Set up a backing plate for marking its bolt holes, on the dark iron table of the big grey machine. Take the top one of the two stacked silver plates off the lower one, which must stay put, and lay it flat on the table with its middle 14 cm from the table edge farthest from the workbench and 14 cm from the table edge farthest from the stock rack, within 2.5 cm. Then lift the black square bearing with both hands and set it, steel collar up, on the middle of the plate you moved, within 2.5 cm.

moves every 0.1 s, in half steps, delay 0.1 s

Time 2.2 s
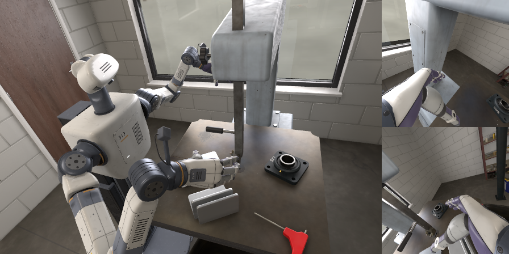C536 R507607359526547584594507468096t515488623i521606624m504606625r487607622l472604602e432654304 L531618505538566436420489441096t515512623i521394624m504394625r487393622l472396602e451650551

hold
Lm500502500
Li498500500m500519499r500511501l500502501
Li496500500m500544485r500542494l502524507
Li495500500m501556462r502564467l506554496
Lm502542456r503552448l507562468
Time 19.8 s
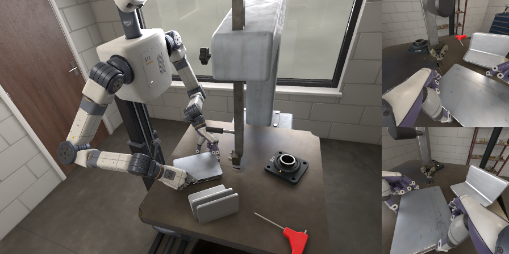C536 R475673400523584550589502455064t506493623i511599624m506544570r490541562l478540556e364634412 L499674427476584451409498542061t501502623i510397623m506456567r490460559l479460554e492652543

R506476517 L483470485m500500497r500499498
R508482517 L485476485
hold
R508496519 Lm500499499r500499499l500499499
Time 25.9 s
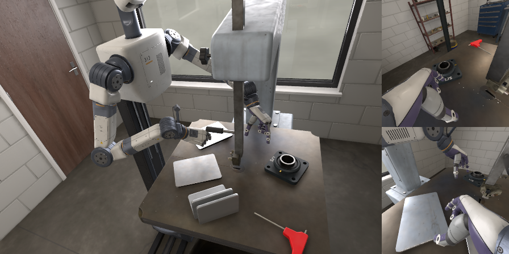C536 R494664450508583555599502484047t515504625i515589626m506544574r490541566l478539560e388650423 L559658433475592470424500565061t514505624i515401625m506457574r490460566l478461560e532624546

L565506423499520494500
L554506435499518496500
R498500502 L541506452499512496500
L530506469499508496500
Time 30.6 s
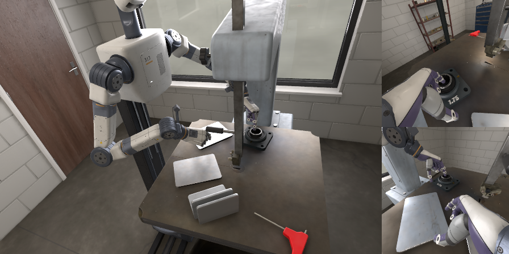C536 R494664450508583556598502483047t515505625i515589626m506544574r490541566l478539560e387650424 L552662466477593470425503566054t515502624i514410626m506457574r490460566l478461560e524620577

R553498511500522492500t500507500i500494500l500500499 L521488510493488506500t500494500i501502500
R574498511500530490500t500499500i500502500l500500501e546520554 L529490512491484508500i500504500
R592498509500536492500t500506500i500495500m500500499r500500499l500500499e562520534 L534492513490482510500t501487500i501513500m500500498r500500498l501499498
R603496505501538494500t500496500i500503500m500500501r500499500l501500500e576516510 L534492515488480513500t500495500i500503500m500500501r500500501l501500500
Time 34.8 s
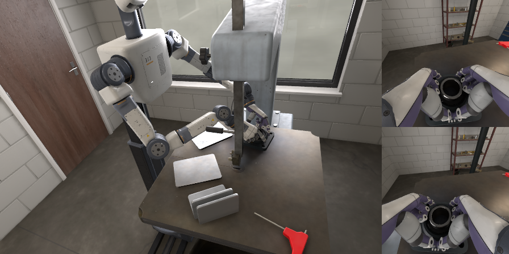C536 R560671455541581541565506424061t504498623i511604622m506544567r490542559l478541554e447647424 L563671460475583450407494537058t503498623i510396622m506456567r490458560l479460554e519630571

R503452522t511533499i506456500l501501499 L480456482t513468498i506541501m500500499l500500499
R505458522t511534499i506455500m500501499r500500498 L480462482t513467498i506542501m500500499r500500499
Rt512535499i507454500 Lt513466498i506543501
Rt512537498i507453499r500501499l500500499 L484482483t513465497i506545500m500500499l500500499
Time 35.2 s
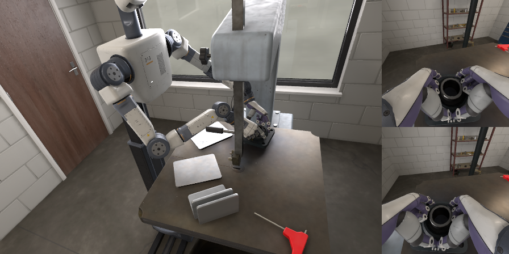C536 R560666455541581541565505424061t504499623i510604622m506544565r490542558l479541553e448646424 L563666460475583450407495537058t503498623i510396622m506456565r490458558l478459553e520629571

Rt512538498i507451499m500500499r500501499
Lt513463497i507547500m500500498r500499499l500499499
R501480522t512539497i507449498m500500499 L478484484t513462496i507548499
R489476525501496494500 L465480487494506501500
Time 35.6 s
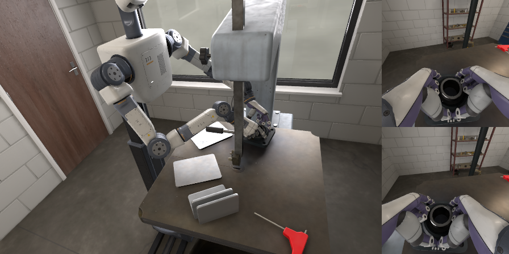C536 R560666455541581541565506424060t504499623i510605621m506545564r490543557l478541552e448646424 L563665460475583450407495537057t502497623i510395622m506456564r490458557l478459552e520629571

R472474531501498494500e484506503 L447478493494508501500
R448472536501502494500e469514507 L426474499496512501500
R429470542503504493500e457520511 L409474505496514501500
R413470545503504495500e446524518 L393474508496516501500
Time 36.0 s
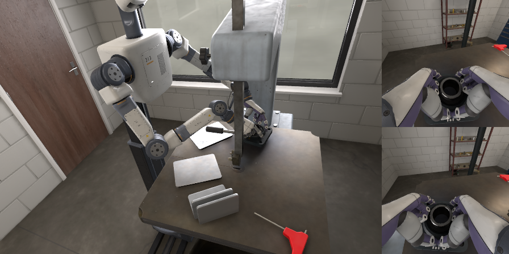C536 R555665456542581540563505423060t503501623i510606621m506545564r490543557l478541552e444648424 L558664461474583450408495539056t502496623i510394621m506455563r490457557l478458552e519628574

R408472546501506496500e441522521 L386474510494516501500
R408474546501506496500e437520522 L384478512494518501500
R406480547501506494500e435518522 L382482513494518501500
R408482546501504494500e433516520 L384486514497516503500
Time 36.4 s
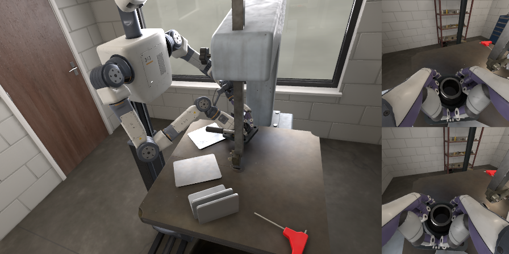C536 R537662461545581537558505419059t503501623i510607621m506545564r490543557l478541552e432652427 L541662466471583452411496545056t501496623i510394621m506455563r490457557l478458552e514628582

R408484546501502496500e432512518 L382488515497512503500
R408486546e432508515 L383490517497510503500
R410490546e430506509 L383492517
R419494544503492495500e437502503 L393496515495504503500
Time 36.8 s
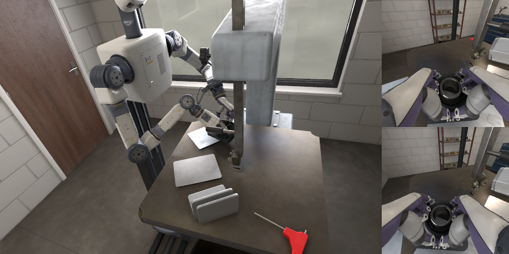C536 R519662467547581535554505416059t503502623i510607620m506545564r490543557l478541552e418655430 L522662471469583453413495549056t501496623i510394621m506455563r490457557l478458552e507628589

R433494541503490495500e446498497 L404496512495502503500
R452494535e462496494 L426496508495500503500
R471494529501490496500e476496495 L443496502
R489502523501490496500e489498494 L462506494497502503500
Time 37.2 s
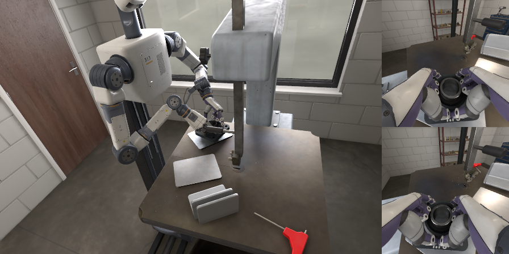C536 R504663472546581536555505417059t503502623i510608620m506545564r490543557l478541552e406654429 L508663476470583453412495548056t501496623i510394621m506455563r490457557l478458552e497629594

R502510518e494500493 L475514489
R507514515 L481516488
R507512515 L483514487
R507508515 L481510488494506501500
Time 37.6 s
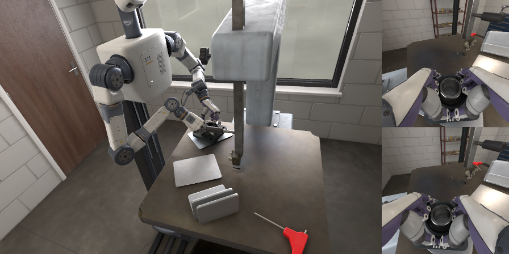C536 R502667473545581536557505418059t503502623i510608620m506545564r490543557l478541552e403654428 L505667477470583453411495546056t501496623i510394621m506455563r490457557l478458552e493631595

R505506515 L481508488
R506504517
hold
R508502517 L481502486
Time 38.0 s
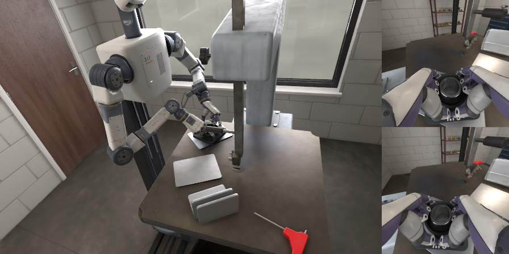C536 R502669473545581536557505418059t504502623i510608620m506545564r490543557l478541552e402654427 L505669477469583453412494547056t502495623i510393621m506455563r490457557l478458552e493630595

hold
hold
R502502512t506518501i504473505 L486502493t506482501i503526505
R495502505t499500500i500500501 L492502500t499500500i500501500e502492508
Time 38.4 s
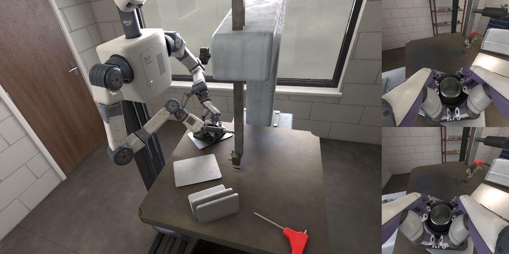C536 R502669473545582536557505418059t504502623i510608620m506545564r490543556l478541552e402654427 L505669477469583453412494547056t502495623i510393621m506455563r490457557l478458552e494630595

R487502497t500498500i500502500 L498502509t500502500i500498500
R479502488t500496499i500504499 L506502519t500504499i500496499
R471502480t502489498i501504499m500499503r500499502l500500502 L514502528t503512498i502497500m500501503r500500502l500500501
R470500476t505484497i503501501m500499506r500498504l500499504e468486466 L519502533t506516498i503499501m500500506r500502503l501503503
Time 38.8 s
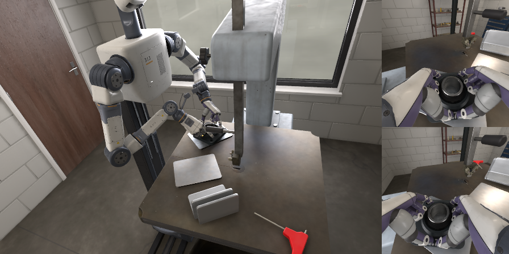C536 R499669471546580538559505419064t506499623i510612620m506545564r490543557l478541552e400653425 L506669479468582452413495549061t505498623i510389620m506456563r490457557l478458552e495628597

R472496475t508493500i504496503m500499507r500500504l500499503e473486467 L523498532t510511500i504504503m500501507r500501503l500502503
R474494475t506502502i503490505m500500506r500500504l501498504 L523496532t508500502i503509505m500500506r500503504l501503504
R473490477500500498500t504507503i502489505m500500505r500500503l501499504 L521488530t505494502i502512504m500500505r500502504
R471484480499502494500t502506502i501489503l501499504 L519480531498502500500t502493502i501511503l501501503
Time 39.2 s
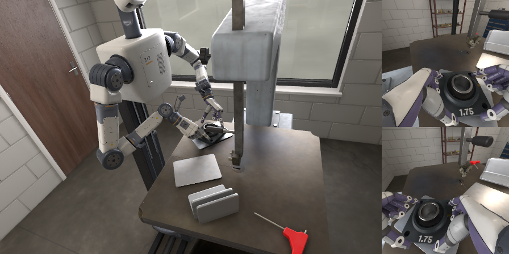C536 R494669467546580538559504419070t513491623i514607623m506544571r490542562l478539556e394651419 L510669485469581451413496549070t514510623i514393623m506457571r490460561l478461556e497620603

R469476480498502488500r500500502l500500502 L526470533496502501500i500506501m500500502r500500502
R467474478498504482500t501502500i500496500m500500501r500500502l500500501 L533466538494504501500i500500499m500500501r500500502
R472476482495502478500t501501500i500499500 L534468536493504504500m500500501r500500502l500500501
R477484487495502478500r500499501 L530474526493504504500i500496498l500500501
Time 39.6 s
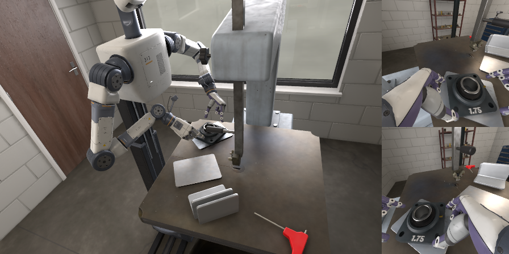C536 R488664462554576536558498418060t515496624i515597625m506543574r490541565l478539559e386647415 L515663491467580450414496550058t515504624i515407627m506456574r490460564l479462558e501609608

R486490493496502482500r500499501e474482485 L522482516494504501500i500496498r500499501
R493494495499502486500 L514488509i500496498l500499501
R498496498 L507494505498502500500i500496498
Li500496498
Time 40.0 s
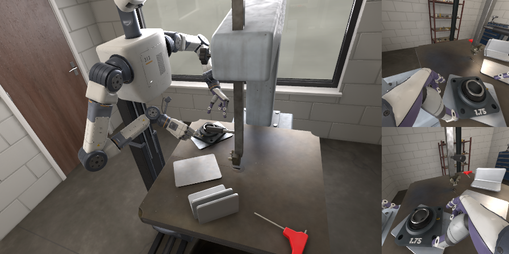C536 R486662461562571534556490418060t515496624i515597625m506543574r490540566l478539559e380643411 L519660494465578448415497552058t515504624i515407627m506456574r490460566l478461559e504599611

Li500496498
Li500496498
Li500496498
R496498493500500498500 L502496502i500496498
R492496481498500492500 L509490504i500496498
R484490464495500487500 L518480506i500496498
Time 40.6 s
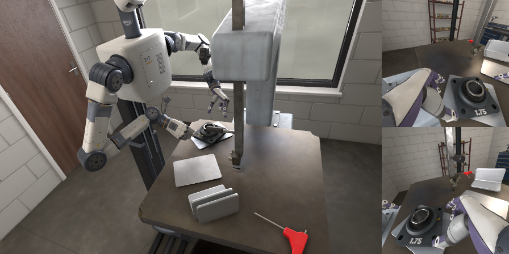C536 R486661461563570534556490418060t515496624i515597625m506543574r490540566l478539559e379643411 L519659495465578448415497553058t515504624i515407627m506456574r490460566l478461559e504598612

R479486451496500480500 L524470509498498498500i500496498
R475482442495500478500e465446440 L527464511i500496498
R476482444495500478500e469444441 L525466511
R478486454496500482500e477452452 L522472508498500498500i500495498
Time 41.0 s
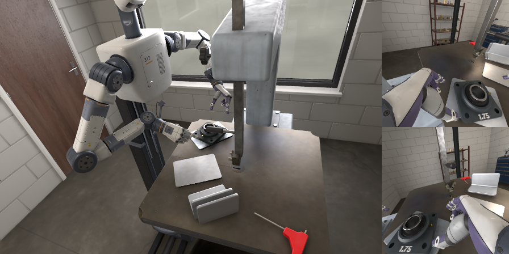C536 R483659452570564532555482418060t515496624i515597625m506543574r490540566l478539559e373635402 L523654496466577447415498552058t515504624i515407627m506456574r490460566l478461559e506591613

R485490466497500486500 L518480506i500495498
R492494481 L513488505
R496496491499500496500 Li500496498
Li500496498
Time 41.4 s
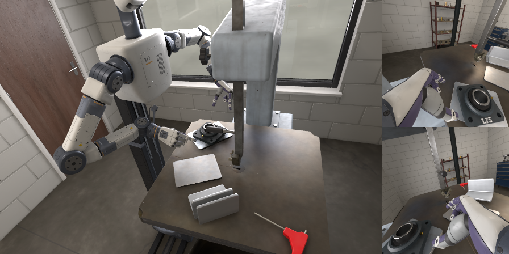C536 R480656445576558531553475419060t515496624i515597625m506543574r490540566l478539559e370627395 L527650498466577446415499552058t515504624i515407627m506456574r490460566l478461559e508586613

Li500496498
Li500496498
Li500496498
Li500496498
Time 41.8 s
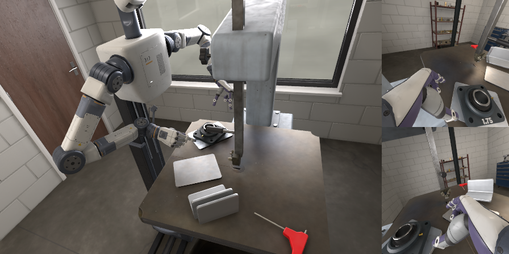C536 R479656445576557531553475419060t515496624i515597625m506543574r490540566l478539559e370627394 L527650498466577446415499552058t515504624i515407627m506456574r490460566l478461559e508586613

Li500496498
Li500496498
Li500496498
Li500495498
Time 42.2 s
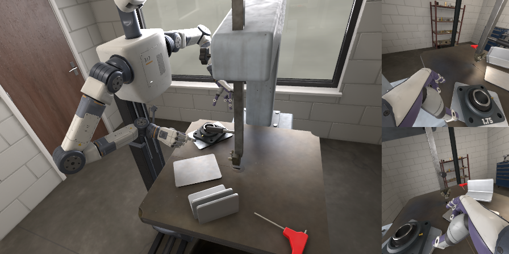C536 R479656445576557531553475419060t515496624i515597625m506543574r490540566l478539559e370627394 L527650498466577446415499552058t515504624i515407627m506456574r490460566l478461559e508586613

Li500495498
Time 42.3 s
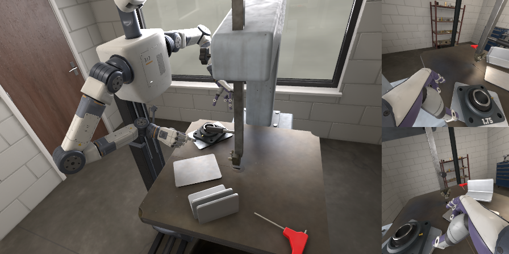C536 R479656445576557531553475419060t515496624i515597625m506543574r490540566l478539559e370627394 L527650498466577446415499552058t515504624i515407627m506456574r490460566l478461559e508586613

hold
Li500496498
Li500496498
Li500496498
Li500496498
Li500496498
Li500496498
Li500496498
Li500496498
Li500496498
Li500495498
Li500495498
hold
Li500496498
Li500496498
Li500496498
Li500496498
Li500496498
Li500496498
Li500496498
Li500496498
Li500496498
Li500495498
Li500495498
hold
Li500496498
Li500496498
Li500496498
Li500496498
Li500496498
Li500496498
Li500496498
Li500496498
Li500495498
Li500495498
hold
Li500496498
Li500496498
Li500496498
Li500496498
Li500496498
Li500496498
Li500496498
Li500496498
Li500496498
Li500495498
Li500495498
hold
Li500496498
Li500496498
Li500496498
Li500496498
Li500496498
Li500496498
Li500496498
Li500496498
Li500495498
Li500495498
hold
Li500496498
Li500496498
Li500496498
Li500496498
Li500496498
Li500496498
Li500496498
Li500496498
Li500496498
Li500495498
Li500495498
hold
Li500496498
Li500496498
Li500496498
Li500496498
Li500496498
Li500496498
Li500496498
Li500496498
Li500495498
Li500495498
hold
Li500496498
Li500496498
Li500496498
Li500496498
Li500496498
Li500496498
Li500496498
Li500496498
Li500495498
Li500495498
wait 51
done
